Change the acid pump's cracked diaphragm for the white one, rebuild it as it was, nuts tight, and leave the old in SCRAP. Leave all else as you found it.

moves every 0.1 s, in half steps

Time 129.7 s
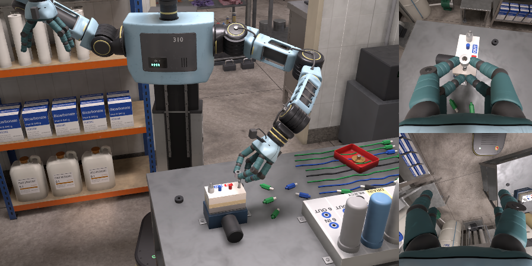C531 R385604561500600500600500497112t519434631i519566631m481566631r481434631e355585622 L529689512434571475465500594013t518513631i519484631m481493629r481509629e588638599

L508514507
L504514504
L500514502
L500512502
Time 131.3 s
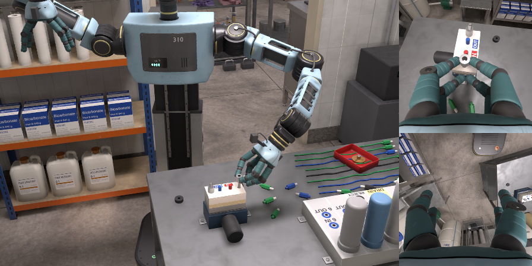C531 R386604561500600500600500497112t519434631i519566631m481566631r481434631e356585622 L530692513434571475465500594013t518513631i519484631m481493629r481509629e588639599

L500516502
L500524502
L500524502
L500522502
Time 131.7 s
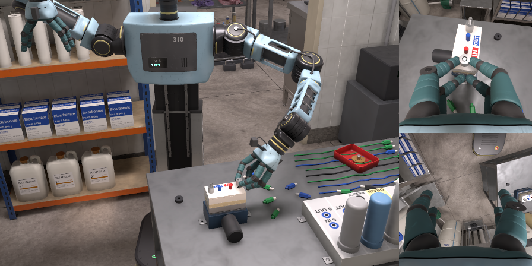C531 R386604561500600500600500497112t519434631i519566631m481566631r481434631e356585622 L530696513434570475465500594013t518513631i519484631m481493629r481509629e588641598

L500518502t500497499i500505498
Lt500499500i500502500
Lt500501500i500499500m500499500r500501500
Lt500503500i500497500m500496500r500504500
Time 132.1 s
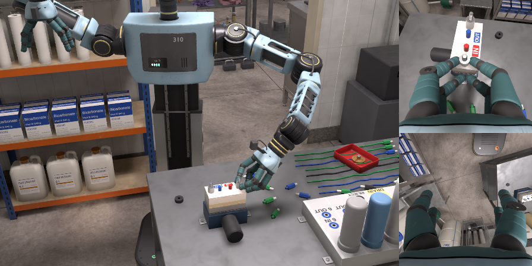C531 R386604561500600500600500497112t519434631i519566631m481566631r481434631e356585622 L530698513434571475465500594015t518514631i519483632m481492629r481509629e587642598

Lt500505499i500495499m500494500r500506500
Lt500508500i500492500m500489501r500510501
Li500496499m500489501r500509501
Li500499500r500507501
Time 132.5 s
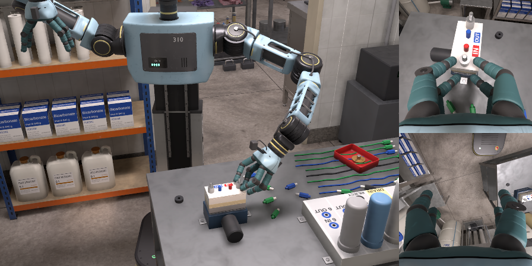C531 R385604561500600500600500497112t519434631i519566631m481566631r481434631e356585622 L530698513434571475465500594028t518521631i519477631m481482630r481518630e587642598

Lm500495501r500505501
Lr500503501
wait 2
L512482505t500506500i500494500m500493500r500507500
L521464510502498498500
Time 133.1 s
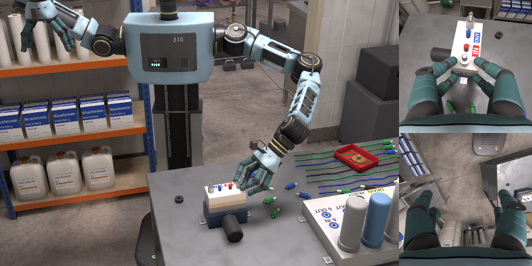C531 R385604561500600500600500497112t519434631i519566631m481566631r481434631e356585622 L530698513434571475465500594030t518523631i519477631m481478631r481523631e588641598

L529450522513490493500
L528450536527478486500
L516466551542462477500
L504482560550448471500
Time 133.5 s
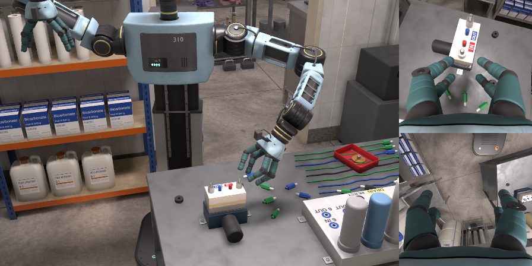C531 R386604561500600500600500497112t519434631i519566631m481566631r481434631e355585622 L535690518442578478454491589040t518528631i519472631m481472631r481528631e591636602

L496494564553440466500
L491500566551434463500
L490500563547430459500
L486502561543428459500e486492469
